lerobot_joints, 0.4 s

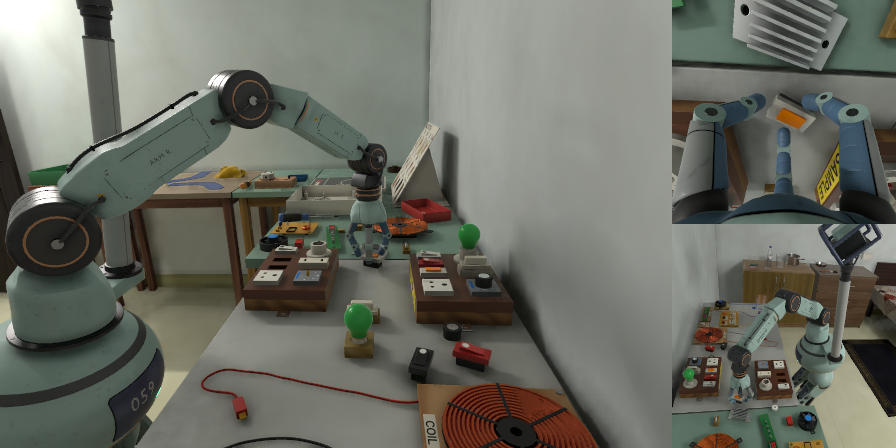R joints -43 49 67 -6 59 73, 449 431 33, 0 0 -100, 89 -45 0, 48, tips 0 -32 147, 27 16 147, -28 16 146. Torso joints 280. Base. Camera 498 -531 416, -13 95 -29, 99 12 -5
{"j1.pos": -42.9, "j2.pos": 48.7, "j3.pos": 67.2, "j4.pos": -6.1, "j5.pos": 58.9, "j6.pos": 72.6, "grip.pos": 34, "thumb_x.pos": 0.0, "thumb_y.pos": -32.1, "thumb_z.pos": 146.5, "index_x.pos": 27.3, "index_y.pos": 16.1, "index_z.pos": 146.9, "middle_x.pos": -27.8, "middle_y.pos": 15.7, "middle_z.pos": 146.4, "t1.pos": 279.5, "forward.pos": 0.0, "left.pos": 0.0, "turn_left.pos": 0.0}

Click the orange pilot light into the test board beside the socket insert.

{"j1.pos": -42.9, "j2.pos": 48.8, "j3.pos": 67.1, "j4.pos": -6.1, "j5.pos": 58.9, "j6.pos": 72.6, "grip.pos": 12, "thumb_x.pos": 0.0, "thumb_y.pos": -20.4, "thumb_z.pos": 146.0, "index_x.pos": 16.6, "index_y.pos": 9.3, "index_z.pos": 145.1, "middle_x.pos": -18.7, "middle_y.pos": 11.1, "middle_z.pos": 145.5, "t1.pos": 279.5, "forward.pos": -0.1, "left.pos": 0.0, "turn_left.pos": 0.0}
